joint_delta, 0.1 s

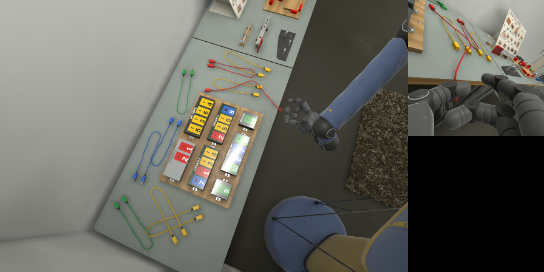R joints 66 29 -126 110 -65 -105 -112, 668 -202 895, 92 -18 -36, 4 -84 54, 0, tips 0 -20 167, 15 19 178, -15 -25 119. Torso joints 938. Base. Camera 486 414 2005, 28 -16 -95, -62 -79 -5

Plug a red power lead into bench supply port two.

R490465459453494510554500t500500499i500500499m500500500 B500500500
